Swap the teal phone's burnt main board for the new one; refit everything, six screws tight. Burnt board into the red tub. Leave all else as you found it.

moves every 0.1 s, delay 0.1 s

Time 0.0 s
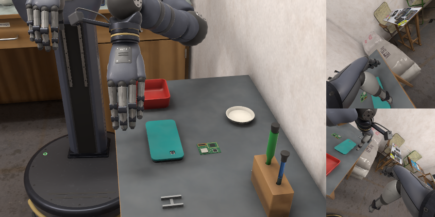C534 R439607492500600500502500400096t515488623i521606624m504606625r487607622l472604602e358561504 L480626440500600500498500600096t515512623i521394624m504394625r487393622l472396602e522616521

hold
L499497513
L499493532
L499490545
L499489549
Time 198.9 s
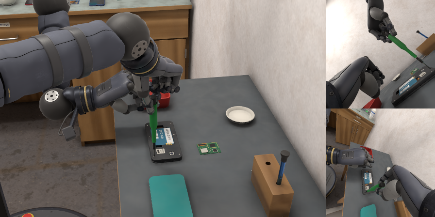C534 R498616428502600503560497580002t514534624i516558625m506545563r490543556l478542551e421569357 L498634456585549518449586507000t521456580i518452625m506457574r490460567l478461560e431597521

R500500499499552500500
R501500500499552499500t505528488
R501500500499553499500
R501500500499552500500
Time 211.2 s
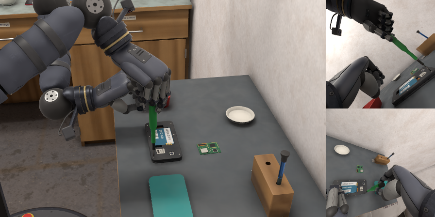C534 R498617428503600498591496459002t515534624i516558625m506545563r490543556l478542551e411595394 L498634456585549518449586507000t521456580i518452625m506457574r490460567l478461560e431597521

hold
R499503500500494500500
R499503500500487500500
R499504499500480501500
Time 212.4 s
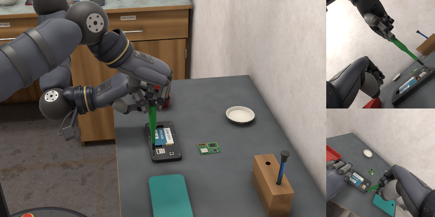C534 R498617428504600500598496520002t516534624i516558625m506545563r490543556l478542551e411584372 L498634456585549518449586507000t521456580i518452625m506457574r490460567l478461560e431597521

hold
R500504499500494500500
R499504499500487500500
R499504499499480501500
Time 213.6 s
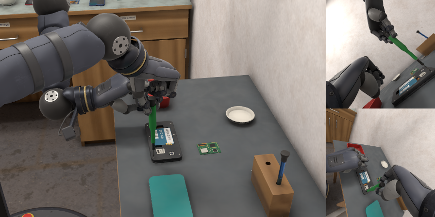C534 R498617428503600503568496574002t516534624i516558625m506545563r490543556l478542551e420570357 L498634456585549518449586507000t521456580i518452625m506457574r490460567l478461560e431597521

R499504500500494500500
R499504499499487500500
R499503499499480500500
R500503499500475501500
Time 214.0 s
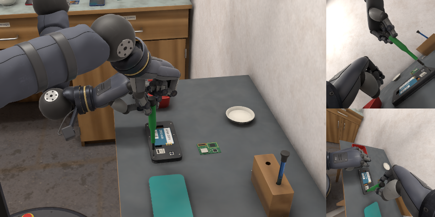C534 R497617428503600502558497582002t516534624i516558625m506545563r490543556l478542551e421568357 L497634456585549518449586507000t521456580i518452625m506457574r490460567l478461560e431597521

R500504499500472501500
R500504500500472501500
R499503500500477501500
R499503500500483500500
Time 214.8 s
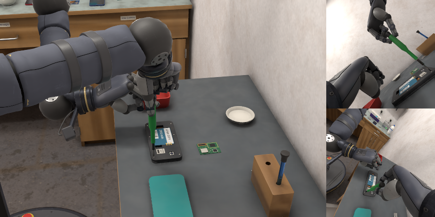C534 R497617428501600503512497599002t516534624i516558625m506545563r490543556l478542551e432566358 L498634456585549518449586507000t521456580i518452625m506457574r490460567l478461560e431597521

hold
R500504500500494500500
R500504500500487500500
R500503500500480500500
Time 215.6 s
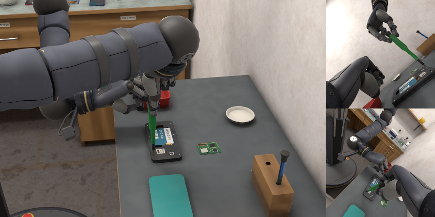C534 R497617427500600503469497595002t516534624i516558625m506545563r490543556l478542551e440566363 L498634456585549518449586507000t521456580i518452625m506457574r490460567l478461560e431597521

R500503500500483501500
R499503499500491501500
hold
hold
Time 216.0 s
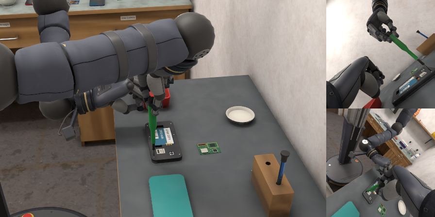C534 R497617427499600504451496587002t516534624i516558625m506545563r490543556l478542551e446566367 L498634456585549518449586507000t521456580i518452625m506457574r490460567l478461560e431597521

hold
R500504500499494500500
R500504500499487500500
R500503500500480500500
R500503500500474500500
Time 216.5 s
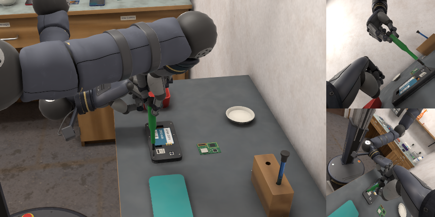C534 R497617427499600503441497580002t516534624i516558625m506545563r490543556l478542551e450565370 L497634456585549518449586507000t521456580i518452625m506457574r490460567l478461560e431597521

R501503500500472500500
R501504500499472500500
R500503500499477501500e516494513
R500503500500483501500e513492507
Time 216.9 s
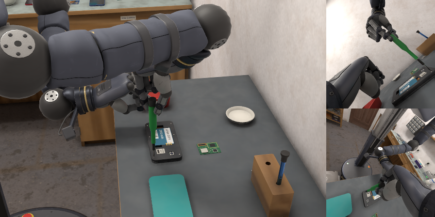C534 R497617427498600503417497555002t516534624i516558625m506545563r490543556l478542551e456564375 L498634456585549518449586507000t521456580i518452625m506457574r490460567l478461560e431597521

R500503499500491500500
hold
hold
hold
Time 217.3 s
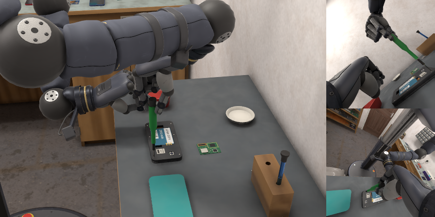C534 R497617427498600502409497541002t516534624i516558625m506545563r490543556l478542551e460562376 L498634456585549518449586507000t521456580i518452625m506457574r490460567l478461560e431597521

hold
R500501501t503527488
R500499500e502496499
R500498500500502500500e502493496
R500497501500511501500e499493492
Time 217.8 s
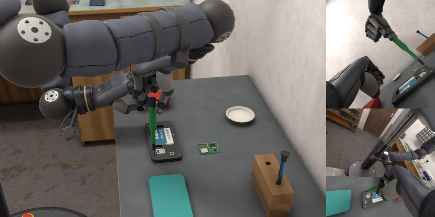C534 R497617427497600502409497541002t516534624i516558625m506545563r490543556l478542551e460561376 L498634456585549518449586507000t521456580i518452625m506457574r490460567l478461560e431597521

R500497502500522501500
R500498502500536501500
R500499500500547500500
R500500499500552500500
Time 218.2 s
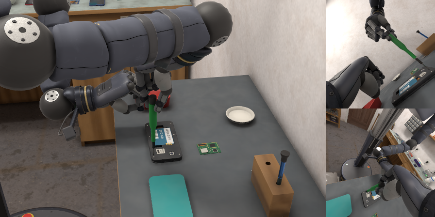C534 R498616428497600502433496574002t516534624i516558625m506545563r490543556l478542551e452561367 L498634456585549518449586507000t521456580i518452625m506457574r490460567l478461560e431597521

R499500499500553500500
R499500500500553500500
R500499501500553499500
R500499501500552499500e460503483
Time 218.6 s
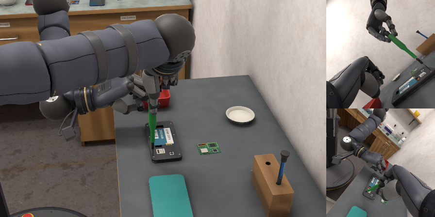C534 R498616428499600503505497600002t516534624i516558625m506545563r490543556l478542551e434561356 L498634456585549518449586507000t521456580i518452625m506457574r490460567l478461560e431597521

R500499502501551499500e458520498
R500500502501551499500e454539516
R500500501500551499500e458545528
R500500499499552499500
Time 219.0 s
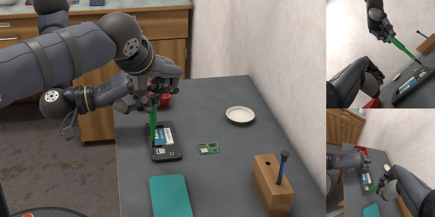C534 R498616428502600504572496570002t516534624i516558625m506545563r490543556l478542551e417574361 L498634456585549518449586507000t521456580i518452625m506457574r490460567l478461560e431597521

R501500499499553499500
R501500500499554500500
R501500500499553500500
R500499500499545500500
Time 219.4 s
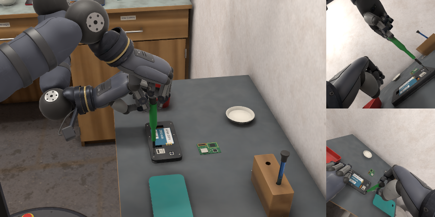C534 R498616428504600502600496500002t516534624i516558625m506545563r490543556l478542551e410591382 L498634456585549518449586507000t521456580i518452625m506457574r490460567l478461560e431597521

R499499500499534500500
R499501500498520500500
R500503500499508501500
hold
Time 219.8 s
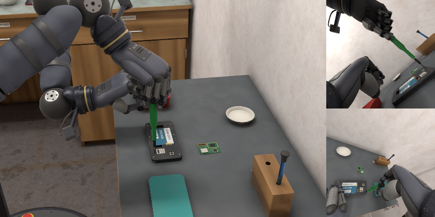C534 R498616428504600499592496460002t516534624i516558625m506545563r490543556l478542551e410595394 L498634456585549518449586507000t521456580i518452625m506457574r490460567l478461560e431597521

hold
R499500500499500500500
hold
hold
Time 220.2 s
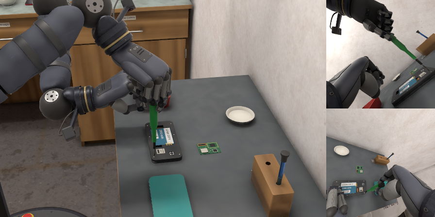C534 R498617427504600499591496458002t516534624i516558625m506545563r490543556l478542551e410596395 L498634456585549518449586507000t521456580i518452625m506457574r490460567l478461560e431597521

hold
R500501500
R499501500
R499501500
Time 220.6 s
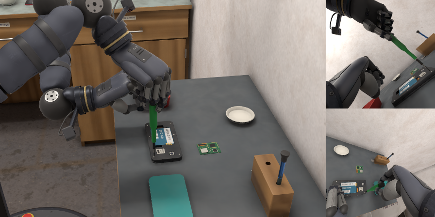C534 R498617427503600499591496458002t516534624i516558625m506545563r490543556l478542551e410596395 L498634456585549518449586507000t521456580i518452625m506457574r490460567l478461560e431597521

R499501500
R500501500
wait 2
R500499500
R500497500
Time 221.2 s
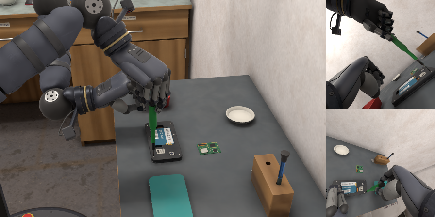C534 R498617427503600499591496458002t516534624i516558625m506545563r490543556l478542551e410596395 L498634456585549518449586507000t521456580i518452625m506457574r490460567l478461560e431597521

R500497500
hold
R500500500
R500501500
hold
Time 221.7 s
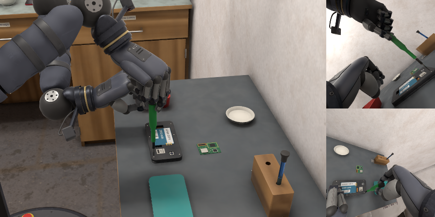C534 R498616427503600499591496459002t516534624i516558625m506545563r490543556l478542551e410596395 L498634456585549518449586507000t521456580i518452625m506457574r490460567l478461560e431597521

hold
hold
R500501500
hold
R500501500
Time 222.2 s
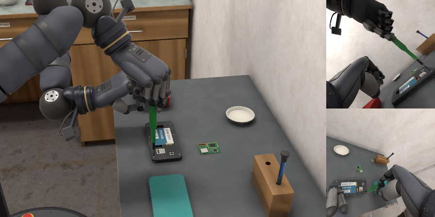C534 R498617427503600499591496458002t516534624i516558625m506545563r490543556l478542551e410596395 L498634456585549518449586507000t521456580i518452625m506457574r490460567l478461560e431597521

R500501500
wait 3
R499502500
hold
R500503500
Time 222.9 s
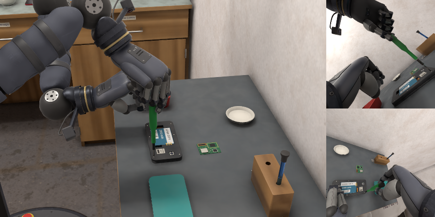C534 R498617427504600499591496458002t516534624i516558625m506545563r490543556l478542551e410596395 L498634456585549518449586507000t521456580i518452625m506457574r490460567l478461560e431597521

R500504500500499500500
R500503500500494500500
R500503500500488500500
R500503499500480501500
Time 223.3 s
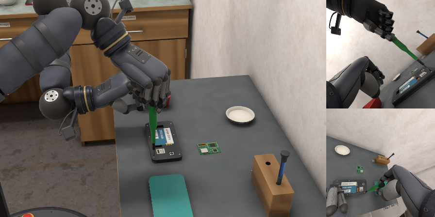C534 R498617428504600499592496462002t516534624i516558625m506545563r490543556l478542551e409595394 L498634456585549518449586507000t521456580i518452625m506457574r490460567l478461560e431597521

R499503499500475501500
R500503499500472500500
R500503499500472500500
R500503499500477501500
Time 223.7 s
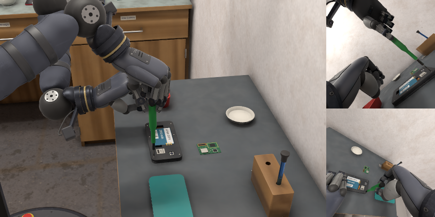C534 R498617428504600500600496495002t515534624i516558625m506545563r490543556l478542551e409590382 L498634456585549518449586507000t521456580i518452625m506457574r490460567l478461560e431597521

R500503499501484501500
R500503500501491500500
hold
hold
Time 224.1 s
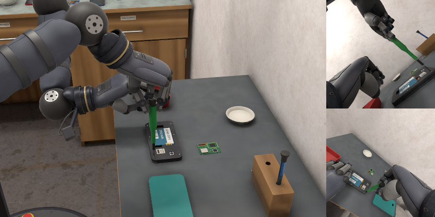C534 R498617428504600501598496519002t515534624i516558625m506545563r490543556l478542551e410585373 L498634456585549518449586507000t521456580i518452625m506457574r490460567l478461560e431597521

R500503499500494501500
R500503499500488501500
R500504499500480500500
R500504500500474500500
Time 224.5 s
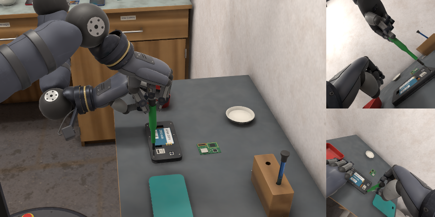C534 R498617428504600502596496528002t515534624i516558625m506545563r490543556l478542551e411583370 L498634456585549518449586507000t521456580i518452625m506457574r490460567l478461560e431597521

R500504499500472501500
R500503498500473501500
R500503498500478500500
R500503499500484500500
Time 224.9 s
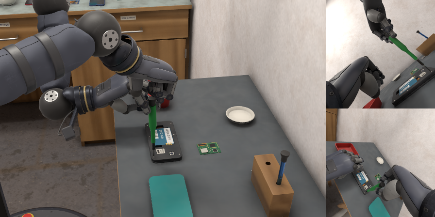C534 R498617427503600503576496565002t515534624i516558625m506545563r490543556l478542551e418572359 L498634456585549518449586507000t521456580i518452625m506457574r490460567l478461560e431597521

R500503500500491501500
R500503499500496501500
hold
R500503500500500500500
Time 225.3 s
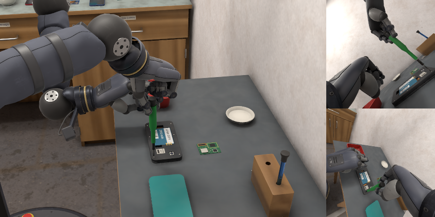C534 R498617427502600503567496574002t515534624i516558625m506545563r490543556l478542551e419571358 L498634456585549518449586507000t521456580i518452625m506457574r490460567l478461560e431597521

R500503500
hold
R499503499500499500500
R500503500500494500500
R500503500500488501500
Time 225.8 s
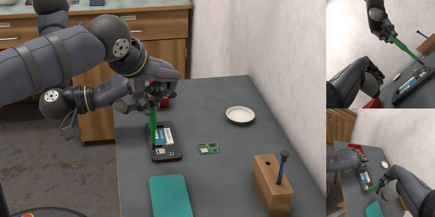C534 R497617427503600503566495575002t515534624i516558625m506545563r490543556l478542551e419570358 L498634456585549518449586507000t521456580i518452625m506457574r490460567l478461560e431597521

R500503499500480501500
R500503499500474500500
R500503499500472500500
R500503500500473500500
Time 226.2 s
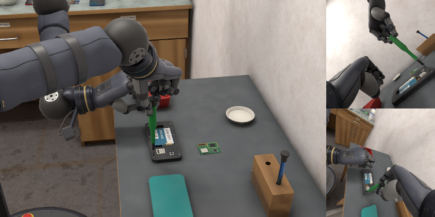C534 R497617428502600504541496591002t515534624i516558625m506545563r490543556l478542551e424568357 L498634456585549518449586507000t521456580i518452625m506457574r490460567l478461560e431597521

R500503500500477500500
R500503500499483501500
R500503499499491501500
hold
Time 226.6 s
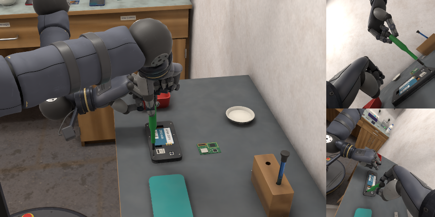C534 R498617428500600504513496599002t515534624i516558625m506545563r490543556l478542551e431567359 L498634456585549518449586507000t521456580i518452625m506457574r490460567l478461560e431597521

R500503499500499500500
hold
R500503500
R500503500500499501500
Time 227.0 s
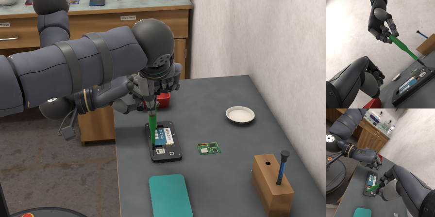C534 R498617427500600504511496599002t515534624i516558625m506545563r490543556l478542551e432567359 L498634456585549518449586507000t521456580i518452625m506457574r490460567l478461560e431597521

R500503500500494500500
R500503500500488500500
R500503500499481500500
R500503500499475500500
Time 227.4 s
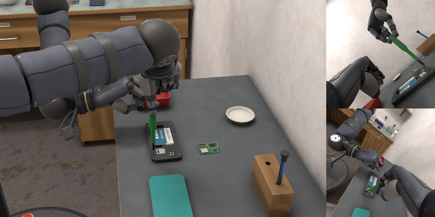C534 R498617427500600504499496600002t515534624i516558625m506545563r490543556l478542551e434567360 L498634456585549518449586507000t521456580i518452625m506457574r490460567l478461560e431597521

R500503500500472501500
R500503500500472501500
R500503499500477500500
R500503499499483500500
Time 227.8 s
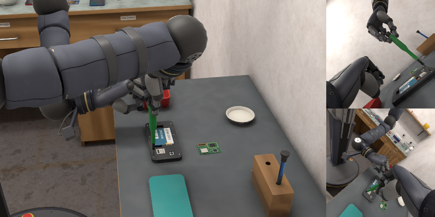C534 R498617428498600504461496592002t515534624i516558625m506545563r490543556l478542551e443567365 L498634456585549518449586507000t521456580i518452625m506457574r490460567l478461560e431597521

R500503500499490501500
R500503500
hold
R500503499500500500500
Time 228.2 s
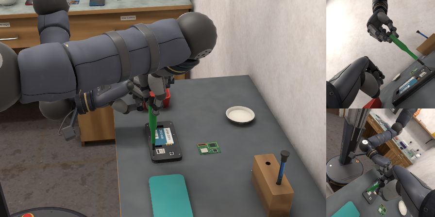C534 R498617428498600503451496587002t515534624i516558625m506545563r490543556l478542551e447566368 L498634456585549518449586507000t521456580i518452625m506457574r490460567l478461560e431597521

R500503499500499500500
R500503500500494500500
R500503500500488500500
R500503500500481500500
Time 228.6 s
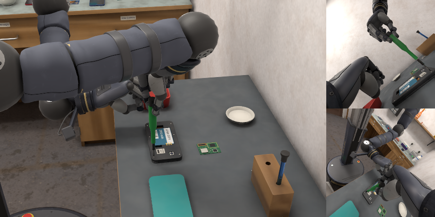C534 R497617427498600503446496584002t515534624i516558625m506545563r490543556l478542551e447566369 L498634456585549518449586507000t521456580i518452625m506457574r490460567l478461560e431597521

R500503500499475500500
R500503500499472500500
R500503500500472501500
R500503500500477501500e518490511
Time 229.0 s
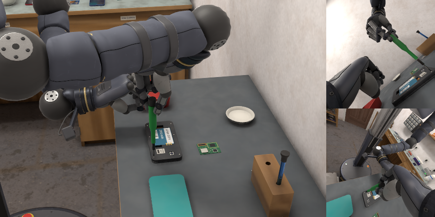C534 R497617427497600502420496559002t515534624i516558625m506545563r490543556l478542551e454565374 L498634456585549518449586507000t521456580i518452625m506457574r490460567l478461560e431597521

R501503500499483500500e515487505
R501503499499491500500
R500503499
R499503499500499500500
